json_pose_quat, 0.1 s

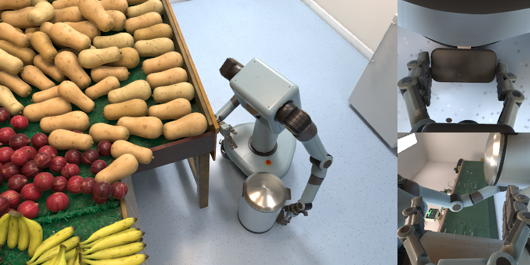R 227 -43 433, 14 98 13, 7 12 -99, 104. L 174 393 40, 29 -30 -91, -71 -70 0, 88. Camera 1024 681 1864, -36 -50 -79, -80 60 -1
{"right": {"position": [0.227, -0.043, 0.433], "rotation": [0.749, -0.658, 0.028, -0.072], "gripper": 0.104}, "left": {"position": [0.174, 0.393, 0.040], "rotation": [0.085, 0.901, -0.378, 0.196], "gripper": 0.088}}

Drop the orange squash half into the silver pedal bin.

{"right": {"gripper": 0.103}, "left": {"position": [0.169, 0.366, 0.039], "rotation": [0.073, 0.921, -0.328, 0.198], "gripper": 0.079}}
